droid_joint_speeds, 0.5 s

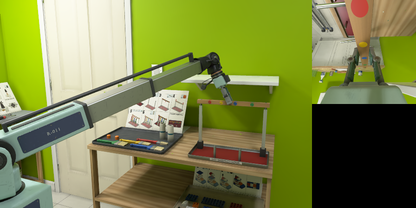R joints 28 104 284 284 -24 -91 -122, 931 -571 1078, 0 -45 -89, 100 1 -1, 25. Torso joints 545. Base. Camera -462 -796 1337, 89 41 -19, 41 -91 -2

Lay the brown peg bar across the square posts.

[0.00, -0.01, -0.005, -0.005, 0.00, 0.01, 0.00, 0.88, 0.000, 0.000, 0.000, 0.000]
